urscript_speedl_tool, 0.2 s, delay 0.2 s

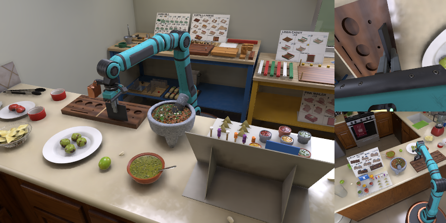R -296 647 1061, 0 100 0, -37 0 -93, 5. Base. Camera 738, -3 54 84, 100 5 0

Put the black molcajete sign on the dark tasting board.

speedl(in_tool([0.000, 0.000, 0.000, 0.00, 0.00, 0.00]), a=5)
rq_move(209)
set_base([0.000, 0.000, 0.00])
